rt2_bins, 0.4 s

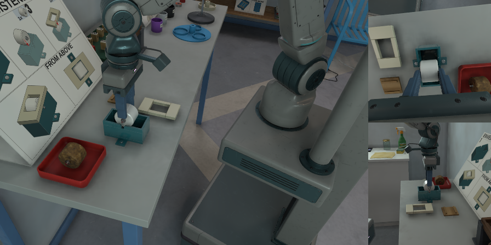R 369 374 82, 0 -1 -100, -29 96 -1, 35. Camera 10 794 515, 33 -68 -65, -86 -50 9

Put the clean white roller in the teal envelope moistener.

0 129 129 126 128 128 128 196
